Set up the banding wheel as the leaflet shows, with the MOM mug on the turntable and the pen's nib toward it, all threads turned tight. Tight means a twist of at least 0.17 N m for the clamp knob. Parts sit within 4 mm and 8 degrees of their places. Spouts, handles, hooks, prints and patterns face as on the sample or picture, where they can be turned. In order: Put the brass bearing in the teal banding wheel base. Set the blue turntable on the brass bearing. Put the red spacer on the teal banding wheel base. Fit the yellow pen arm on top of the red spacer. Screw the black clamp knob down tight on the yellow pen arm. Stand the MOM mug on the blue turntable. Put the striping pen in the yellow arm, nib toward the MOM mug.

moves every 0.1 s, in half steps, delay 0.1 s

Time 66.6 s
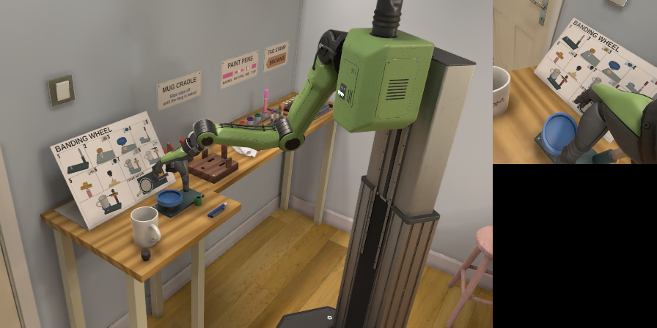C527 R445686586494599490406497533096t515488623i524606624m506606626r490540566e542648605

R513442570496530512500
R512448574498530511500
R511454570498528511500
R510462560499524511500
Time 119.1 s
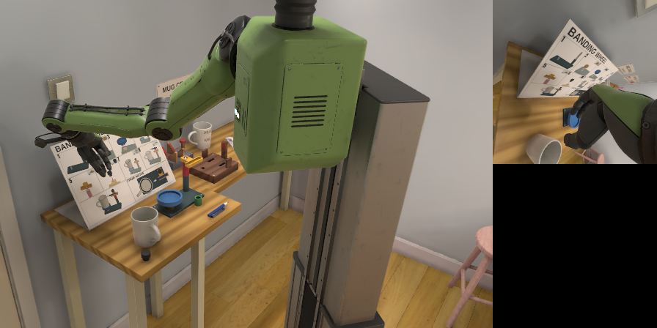C527 R403658548555583486488524596037t515521624i523572625m506573625r490540566e454604523

R513514483485472482500
R513516483485472482500i500501500m500501500
R513516483483470482500
R513514481483470482500
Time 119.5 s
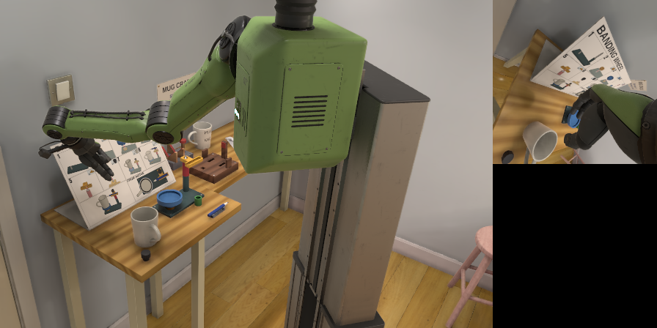C527 R407661545568573491472538588039t515520624i524574625m506573625r490540567e454606521

R513514481484472484500
R511514483484472484500
R511514483484470484500
R511514483484470484500
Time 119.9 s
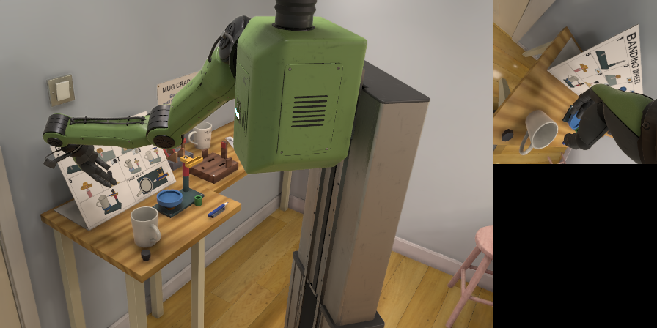C527 R410664542578563499459552575039t515520624i524574625m506574625r490540567e455608519

R511514483484470484500
R511514483484472484500
R511514483484472484500
R511514483484470484500
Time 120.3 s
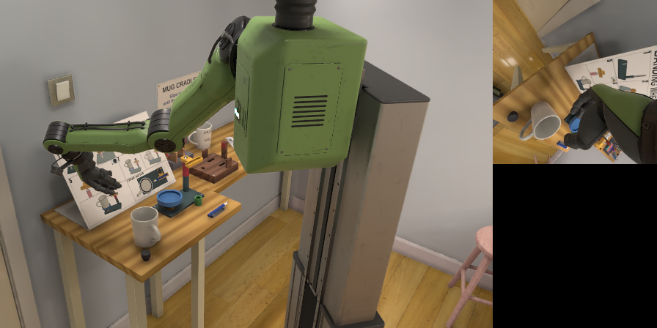C527 R413666539584554509451565558039t515520624i524574625m506574625r490540567e456610516

R511514483484470484500
R511514483484470484500
R509512484484470484500
R509512484484470484500
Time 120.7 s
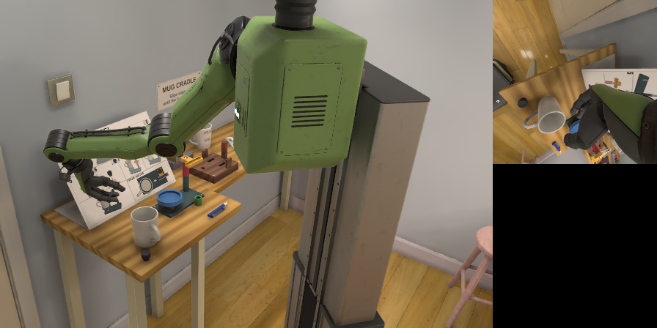C527 R415669536586546522449577539039t515520624i524574625m506574625r490540567e456611514

R509512484484470484500
R509514484484470484500
R509514484484472484500
R509514484484472484500
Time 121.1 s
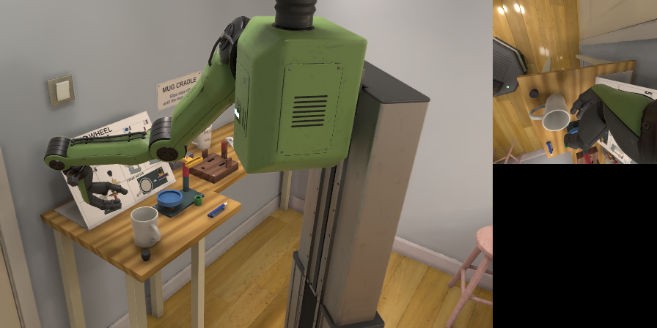C527 R417671533584540536452586517039t515520624i524574625m506574625r490540567e457613511

R508512487484470484500
R508512487482470485500
R510512486484470484500
R510512486484472484500
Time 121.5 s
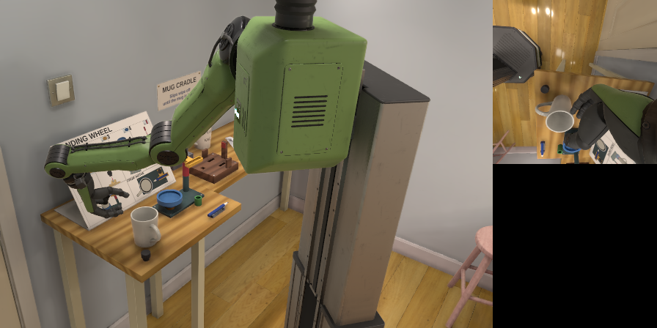C527 R419674531579536550461592497039t515520624i524574625m506574625r490540567e458615509

R510510486484472484500
R510512486482470485500
R510512486482470485500
R510512486483472482500
